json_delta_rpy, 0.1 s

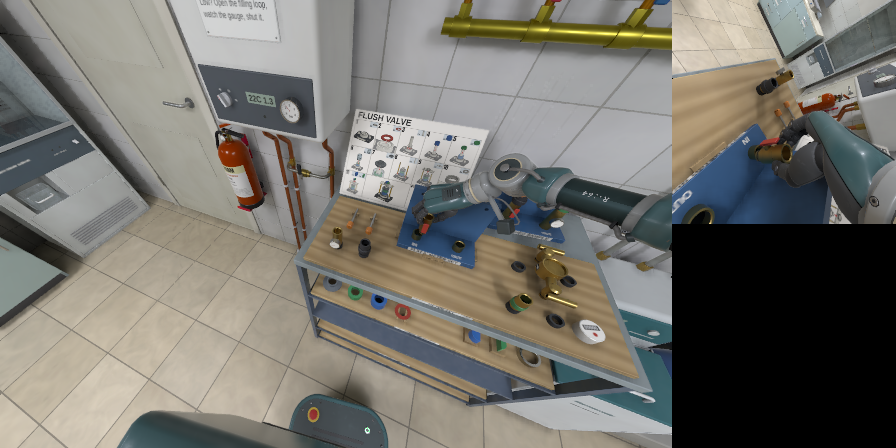R 599 -149 982, 31 2 -95, -10 99 -1, 21, tips 15 29 124, 24 66 125, 6 65 125, -10 43 56, -22 42 51. Base. Camera 131 12 1446, 64 14 -75, 21 -98 0

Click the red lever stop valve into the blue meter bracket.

{"arm": {"position": {"x": 2.0, "y": 4.6, "z": -0.3}, "rotation": {"roll": 1.0, "pitch": 0.8, "yaw": 0.5}, "grip": 0.06}}
